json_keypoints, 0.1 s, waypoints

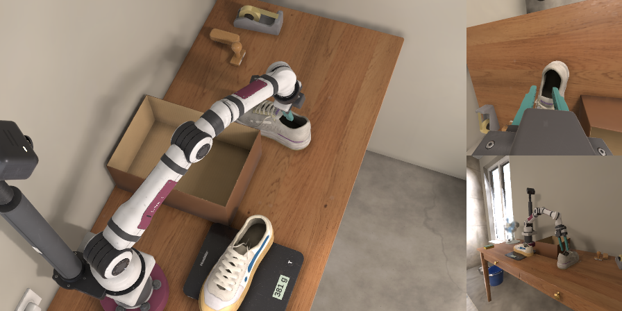R 578 -215 133, 29 -4 -96, -95 13 -29, 33. Camera -281 -496 1509, 43 24 -87, 38 -92 -7
{"arm": {"points": [543.3, -210.5, 247.7, 602.7, -218.8, 140.5, 552.9, -211.8, 125.3]}}

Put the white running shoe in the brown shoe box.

{"arm": {"points": [556.5, -215.6, 217.8, 615.8, -224.0, 110.5, 566.0, -217.1, 95.3]}}
